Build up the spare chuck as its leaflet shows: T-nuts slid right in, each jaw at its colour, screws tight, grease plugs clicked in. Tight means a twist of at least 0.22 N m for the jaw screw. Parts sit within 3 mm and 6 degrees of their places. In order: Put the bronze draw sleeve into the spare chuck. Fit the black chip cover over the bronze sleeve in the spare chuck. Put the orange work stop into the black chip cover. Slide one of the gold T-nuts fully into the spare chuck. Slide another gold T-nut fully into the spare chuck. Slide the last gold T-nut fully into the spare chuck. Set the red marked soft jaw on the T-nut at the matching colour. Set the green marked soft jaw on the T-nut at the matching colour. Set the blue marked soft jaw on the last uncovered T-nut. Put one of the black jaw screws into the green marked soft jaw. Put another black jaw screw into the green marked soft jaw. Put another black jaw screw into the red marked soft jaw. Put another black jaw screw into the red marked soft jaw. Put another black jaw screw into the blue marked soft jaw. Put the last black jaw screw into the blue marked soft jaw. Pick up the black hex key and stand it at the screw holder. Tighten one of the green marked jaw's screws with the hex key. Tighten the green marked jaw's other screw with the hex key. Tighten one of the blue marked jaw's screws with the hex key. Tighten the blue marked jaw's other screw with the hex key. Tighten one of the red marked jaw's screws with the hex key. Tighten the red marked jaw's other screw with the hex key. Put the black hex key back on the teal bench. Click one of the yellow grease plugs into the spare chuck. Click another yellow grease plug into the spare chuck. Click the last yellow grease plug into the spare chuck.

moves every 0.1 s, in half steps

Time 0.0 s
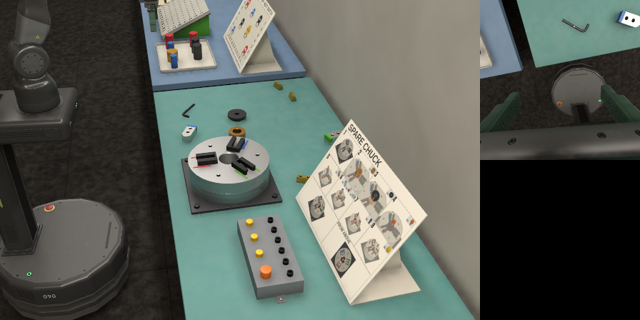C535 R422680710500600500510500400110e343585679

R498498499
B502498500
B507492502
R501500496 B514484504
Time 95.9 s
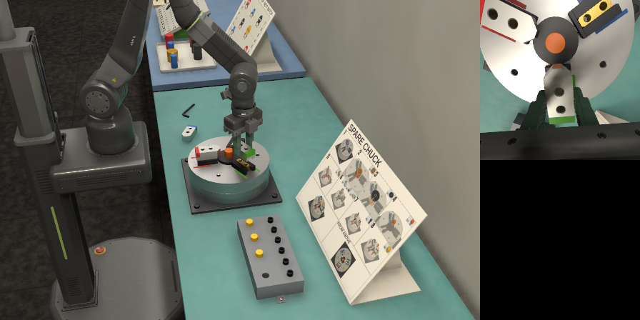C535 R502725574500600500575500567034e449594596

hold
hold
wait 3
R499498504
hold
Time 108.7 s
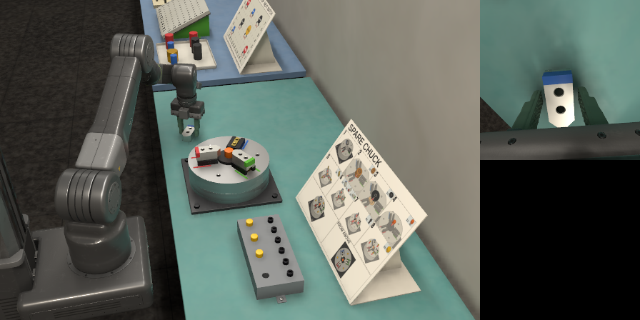C535 R454759652500600500596500473048e428648579

hold
R499498497501500498472
hold
R498498499500500500500
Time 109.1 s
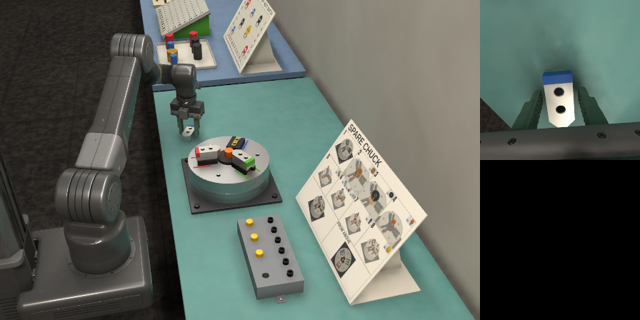C535 R454759652500600500596500473040e428648579

hold
hold
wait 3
R501482496
R504462495
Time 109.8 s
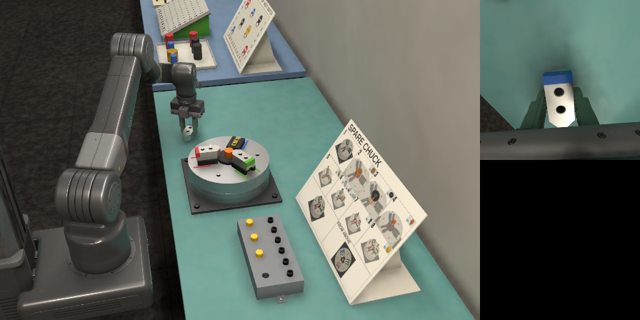C535 R454757652500600500596500473034e428647579

R514434484
R526418466
R548420444
R565436424500502500500
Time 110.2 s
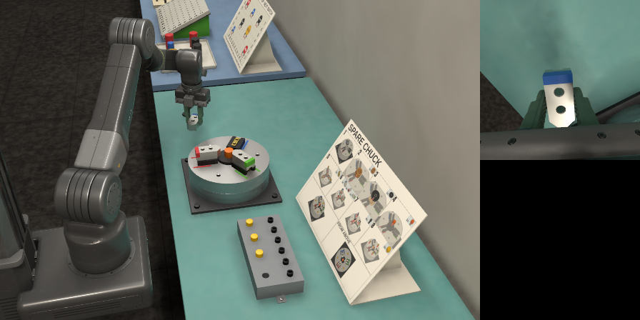C535 R462742643500600500596500473034e431634572

R572446414
R575450413498502499500
R575454413498502499500
R575454413500502500500
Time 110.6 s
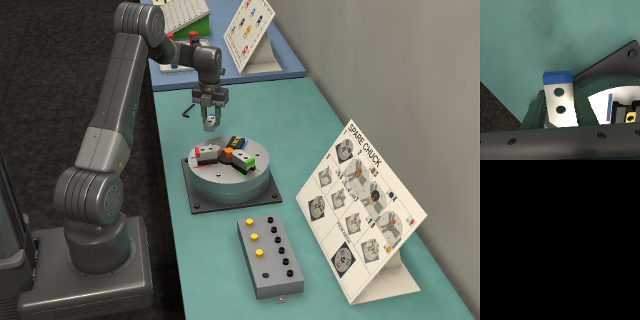C535 R478732624500600500596500471034e439620560

R575452413500502500500
R573454412498502499500
R565466423498502499500
R553478435
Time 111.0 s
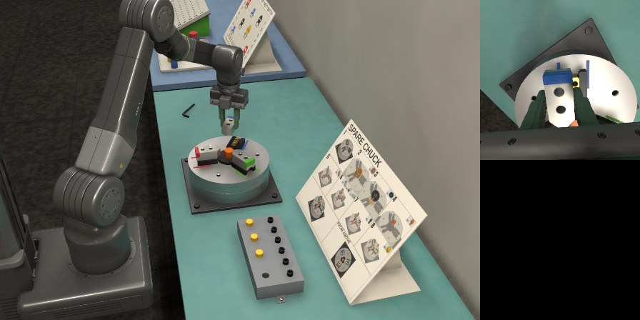C535 R493724607500600500595500470034e446611548

R532500460500502500500
R514518482
R504518493
hold
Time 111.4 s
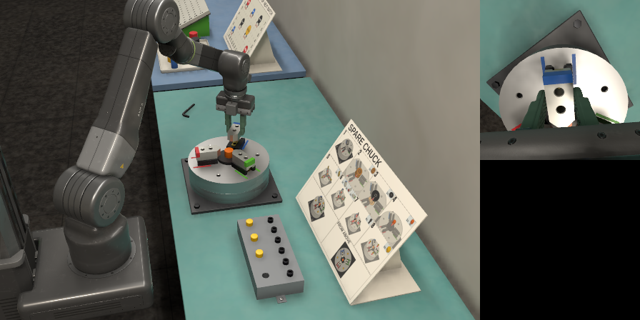C535 R496726603500600500595500469034e449611546

hold
hold
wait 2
R496498499
hold
